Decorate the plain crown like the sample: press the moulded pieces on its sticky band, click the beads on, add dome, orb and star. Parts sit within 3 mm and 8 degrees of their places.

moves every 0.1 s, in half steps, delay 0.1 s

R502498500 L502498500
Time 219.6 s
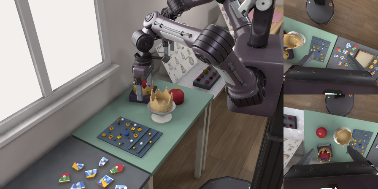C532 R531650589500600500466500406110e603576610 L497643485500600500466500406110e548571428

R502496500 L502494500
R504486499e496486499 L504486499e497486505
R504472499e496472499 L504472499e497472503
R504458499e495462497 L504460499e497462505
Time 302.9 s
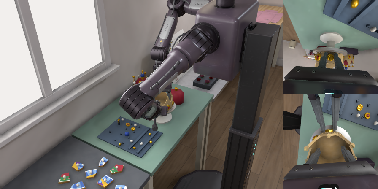C532 R518711566501600501402501521070e545592614 L514713550517559579402499522022e491623439

L503498503
hold
hold
L502498501500502500507
hold
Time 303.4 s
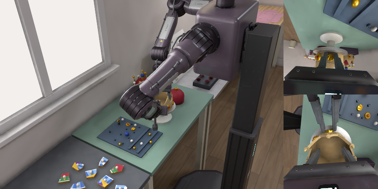C532 R518711566501600501402501521070e545592614 L514713550518560578403500523022e491623439

L502500501500500500500
hold
hold
hold
hold
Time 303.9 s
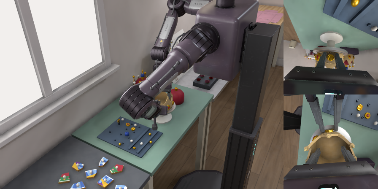C532 R518711566501600501402501521070e545592614 L514713550518559578403500523029e491623439

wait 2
L494498485500504508500
L481498472499510519500
L464498478497522536500
L453498493495534553500
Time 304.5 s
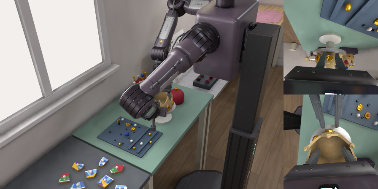C532 R518711566501600501402501521070e545592614 L511713546516562577405490528029e491619437

L449500503493542562500
L450502506491546564500
L452504508489548565500
L455506509489550563500e478496528
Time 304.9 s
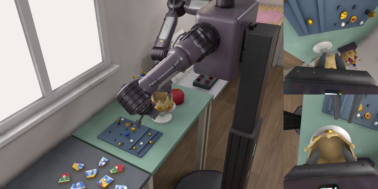C532 R518712566501600500402501521070e545592614 L499714547509572569433453557029e488617439

L456510507487552561500e477494531
L458512506484554560500
L460514506482556558500
L461516508481558554500
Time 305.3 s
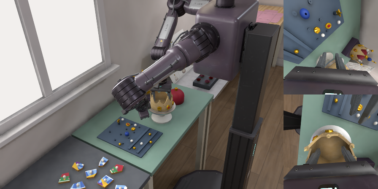C532 R518711566501600501402501521070e545592614 L488717549498582557495443582029e484617446

L461516508480558552500
L460520506478558551500
L460524506475560550500
L458524506474560546500e475496558
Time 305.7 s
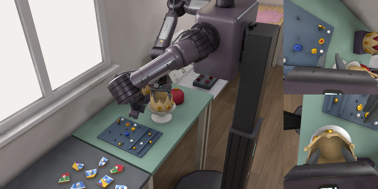C532 R518711566501600501402501521070e545592614 L478722550488588546551466579029e479617455

L458528506473558542500
L460530506476554537500
L474530504482538525500
L484526502487522516500
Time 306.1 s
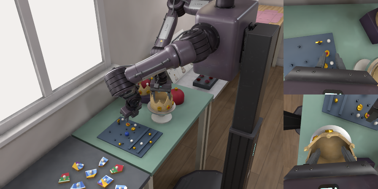C532 R518711567501600500402501521070e545592614 L470728551481591537582494557029e476617467

L496516501494510508500
L502504500
L504500499500500500500
hold
